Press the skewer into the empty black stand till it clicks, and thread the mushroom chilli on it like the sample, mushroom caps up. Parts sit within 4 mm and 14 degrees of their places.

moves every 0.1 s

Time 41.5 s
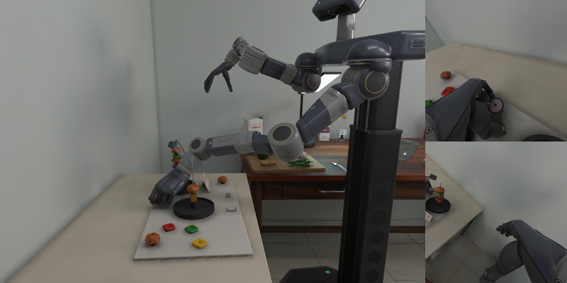C513 R508519606500600500401500489096t515488623i521606624m504606625r487607622l472604602e541487541 L453609482465591523555500584020t517478606i517430607m506456571r490460563l479461557e556552458

L502459498500503500500t500498500i500503500m500500497r500500497e498491484
L504451497500503500500m500500497l500500498e499490482
L505448496500504500500m500500497r500499498l500500498
L508448493500505500500t500498499
L512449491501505500500t500497499i500504499l500499499
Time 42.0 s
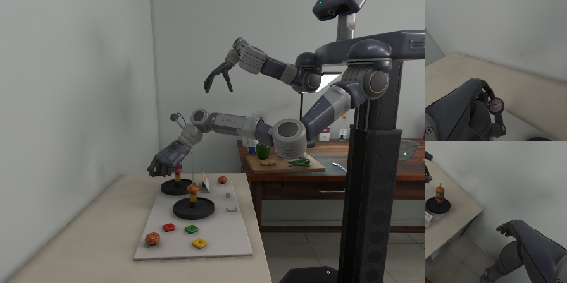C513 R508519606500600500401500489096t515488623i521606624m504606625r487607622l472604602e541487541 L455582480466590526561500579020t517478607i517430608m506456567r490459560l479460554e556548448

L518451489501506499500m500499499r499499498l500499499e504491477
L524455487500507499500i501505498m500499498l500499498e508492474
L531460485500507500500t501496498r500499498e513497473
L536465484500506500500m500500497r500499498e517501474
L539472484500506499500m500500498r500499498l500499499e519504476
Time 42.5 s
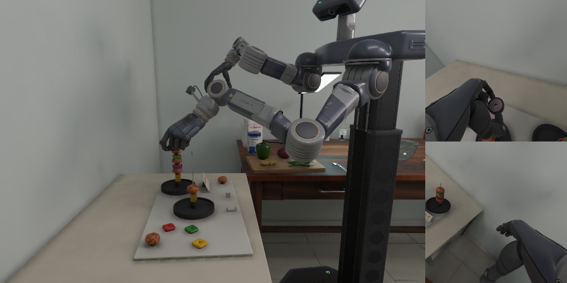C513 R508519606500600500401500489096t515488623i521606624m504606625r487607622l472604602e541487541 L471559472469591529570500571020t518477606i517430608m506455564r490458557l478459552e562545434

L540479486500506499500e521506478
L533489490500505500500e519507484
L521500494500504500500
L510506498t499498499i500504499
L503505500501501499500t499499499i500503499m500500501r500500501l501501501
